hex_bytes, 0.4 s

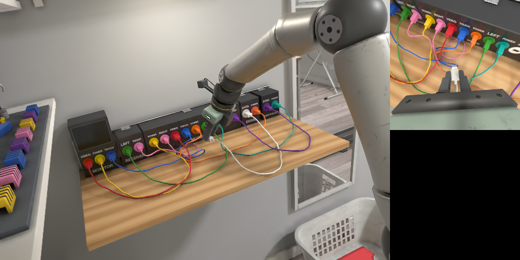R -16 399 852, -40 86 31, 62 0 78, 19. Base. Camera 482, -6 40 91, 99 15 0

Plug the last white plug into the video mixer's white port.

790C597A46407F8AF7FFF800800800
